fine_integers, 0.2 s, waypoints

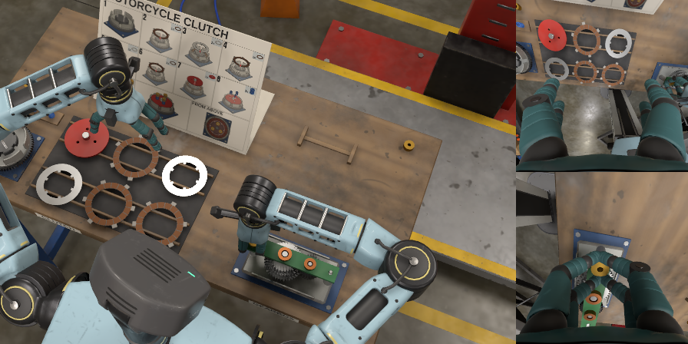R 362 -84 92, 0 0 -100, 100 9 0, 0, tips 19 -7 130, 19 1 128, -19 2 129, -19 -5 130. L 433 200 308, 0 0 -100, 0 -100 0, 112, tips 19 66 131, 19 -66 131, -19 -66 131, -19 66 131. Base. Camera -135 -223 1466, 43 12 -90, 29 -96 1
36199,-8352,9219,21156,23193,-23,0,1899,-708,12956,1857,130,12849,-1857,225,12931,-1857,-534,12954,43258,19954,30758,31399,12,28,11170,1858,6610,13105,1857,-6606,13105,-1857,-6606,13105,-1857,6613,13102,0,0,0

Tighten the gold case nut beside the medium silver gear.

36154,-8345,9241,27182,15775,18,23,1871,-199,12736,1857,-554,12507,-1857,-736,12421,-1857,407,12491,43235,20008,30763,31431,21,-19,11170,1858,6610,13105,1857,-6606,13105,-1857,-6606,13105,-1857,6613,13102,-3,8,1
